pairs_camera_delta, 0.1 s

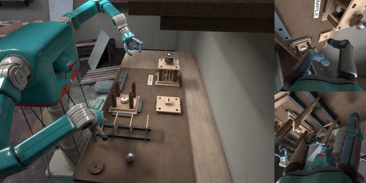R -166 125 792, 7 20 98, -99 -11 9, 0, tips 0 -6 123, 86 0 116, 0 6 123, -86 0 116. L -11 -236 1090, 45 89 -1, 77 -38 51, 54, tips 0 33 124, -18 0 91, 0 -33 124, -94 0 111. Camera 671, -1 -81 -59

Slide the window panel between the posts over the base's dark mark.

R: position x=+1 y=-16 z=-12 grip=+1 thumb thumb_x=+0 thumb_y=+10 thumb_z=-6 index index_x=-6 index_y=+0 index_z=+3 middle middle_x=+0 middle_y=-16 middle_z=-11 ring ring_x=+6 ring_y=+0 ring_z=+3 | L: grip=-1 thumb thumb_x=+0 thumb_y=+0 thumb_z=+0 index index_x=+0 index_y=+0 index_z=-7 middle middle_x=+0 middle_y=+0 middle_z=+0 ring ring_x=-3 ring_y=+0 ring_z=-3
